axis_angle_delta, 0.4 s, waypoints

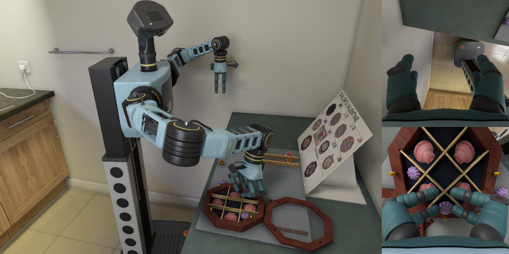R 405 -278 45, -20 -14 -97, -57 82 0, 16, tips 19 -17 107, 19 15 107, -19 18 108, -19 -18 108. L 322 360 221, 0 0 -100, 0 -100 0, 112, tips 19 66 131, 19 -66 131, -19 -66 131, -19 66 131. Base. Camera 330 -999 662, -11 89 -44, 99 11 -4

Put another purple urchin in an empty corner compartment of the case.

right position: 0.2 -0.1 -0.7; rotation: 0.95 0.22 0.22 0.1; gripper: 1.6; thumb: 0.0 0.0 0.0; index: 0.0 0.0 -0.1; middle: 0.0 -0.2 -0.1; ring: 0.0 0.2 -0.1
left position: 0.0 0.0 0.0; gripper: 11.2; thumb: 0.0 0.0 0.0; index: 0.0 0.0 0.1; ring: 0.0 0.0 0.0
base: 0.0 0.0 0.0
